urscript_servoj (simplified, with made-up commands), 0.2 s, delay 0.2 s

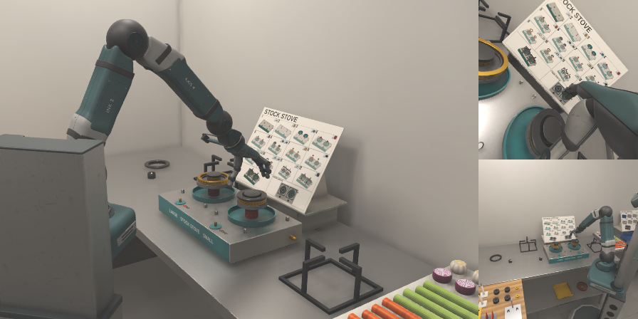R joints 42 17 120 4 -3, 454 -341 190, 0 -4 -100, 77 -64 2, 96, tips 15 -25 115, 21 119 116, 4 119 117. Torso joints 684. Base. Camera -967 -583 695, 94 18 -29, 19 -98 1
servoj([0.7394, 0.2962, 2.1001, 0.0753, -0.0528])
rq_move(0)
set_thumb([0.015, -0.025, 0.115])
set_index([0.021, 0.119, 0.116])
set_middle([0.004, 0.119, 0.117])
set_torso([0.684])
set_base([0.000, 0.000, 0.0000])

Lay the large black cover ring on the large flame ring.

servoj([0.7370, 0.2956, 2.1012, 0.0745, -0.0504])
set_thumb([0.015, -0.026, 0.116])
set_index([0.021, 0.119, 0.115])
set_middle([0.004, 0.120, 0.118])
set_base([0.000, 0.000, 0.0762])
